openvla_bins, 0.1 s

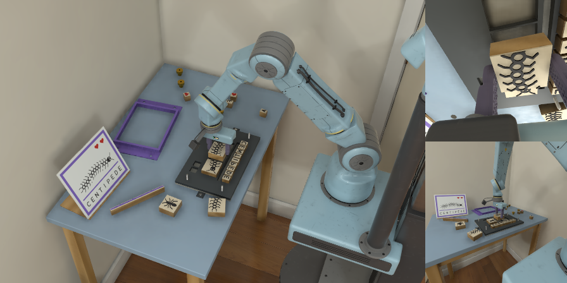R -4 15 1753, 0 69 72, 93 27 -27, 51. Base. Camera 1331, 0 -70 -72

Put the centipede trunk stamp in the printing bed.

128 128 128 127 129 129 148 128 128 128
